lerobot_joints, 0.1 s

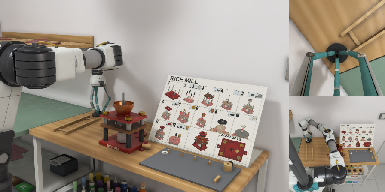R joints 94 -1 -100 42 -86 81 108, 682 102 24, 7 0 -100, -43 90 -3, 18, tips 0 -15 199, 12 7 199, -15 9 199. Torso joints 326. Base. Camera -531 -906 471, 83 50 -22, 52 -85 2
{"j1.pos": 93.9, "j2.pos": -1.2, "j3.pos": -99.8, "j4.pos": 42.2, "j5.pos": -85.5, "j6.pos": 81.0, "j7.pos": 107.8, "grip.pos": 10, "thumb_x.pos": 0.0, "thumb_y.pos": -14.5, "thumb_z.pos": 198.7, "index_x.pos": 12.2, "index_y.pos": 7.0, "index_z.pos": 199.1, "middle_x.pos": -14.7, "middle_y.pos": 8.7, "middle_z.pos": 199.0, "t1.pos": 325.9, "forward.pos": 0.0, "left.pos": 0.0, "turn_left.pos": 0.0}

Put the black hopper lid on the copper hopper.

{"j1.pos": 94.4, "j2.pos": -0.8, "j3.pos": -99.6, "j4.pos": 43.0, "j5.pos": -85.4, "j6.pos": 81.4, "j7.pos": 108.1, "grip.pos": 2, "thumb_x.pos": 0.0, "thumb_y.pos": -7.1, "thumb_z.pos": 196.3, "index_x.pos": 1.5, "index_y.pos": 1.2, "index_z.pos": 195.4, "middle_x.pos": -3.4, "middle_y.pos": 1.9, "middle_z.pos": 195.1, "t1.pos": 326.0, "forward.pos": 0.0, "left.pos": 0.0, "turn_left.pos": 0.0}
